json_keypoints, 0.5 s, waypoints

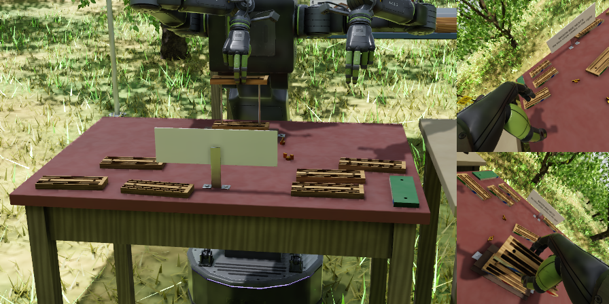R 314 6 182, 0 -2 -100, 100 3 0, 50, tips 15 15 124, 24 80 125, 6 80 125, -11 43 56, -22 42 51. L 409 326 214, -1 -3 -100, -100 -1 1, 69, tips 15 -4 125, 24 -89 125, 6 -89 125, -10 -40 66, -21 -39 59. Base. Camera 2244 297 616, -93 -16 -32, -17 99 -2
{"right": {"points": [314.2, 8.2, 302.1, 279.2, 4.8, 182.1, 349.5, 6.8, 182.1], "thumb": [15.3, 14.6, 124.3], "index": [23.9, 80.1, 125.1], "middle": [5.6, 79.9, 125.1], "ring": [-10.5, 43.3, 55.8], "little": [-21.9, 41.7, 51.0]}, "left": {"points": [409.8, 329.0, 333.5, 364.2, 325.6, 213.9, 453.7, 326.1, 213.2], "thumb": [15.2, -4.3, 124.8], "index": [23.8, -88.5, 125.3], "middle": [6.4, -89.0, 125.3], "ring": [-9.8, -40.1, 65.9], "little": [-21.5, -39.0, 59.5]}, "base": [0.0, 0.0, 0.000]}

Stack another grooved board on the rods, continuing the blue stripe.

{"right": {"points": [314.0, 8.3, 294.5, 286.6, 5.2, 174.4, 341.7, 6.7, 174.5], "thumb": [16.6, 39.6, 119.3], "index": [23.1, 68.7, 123.9], "middle": [5.3, 68.1, 122.3], "ring": [-10.7, 43.0, 55.7], "little": [-21.4, 41.4, 51.2]}, "left": {"points": [409.8, 329.0, 333.4, 364.1, 325.7, 213.7, 453.9, 326.2, 213.1], "thumb": [14.9, -4.4, 124.8], "index": [23.8, -88.9, 125.3], "middle": [6.4, -89.8, 125.2], "ring": [-9.9, -40.4, 65.7], "little": [-21.3, -39.0, 59.3]}, "base": [-0.1, -0.4, 0.000]}
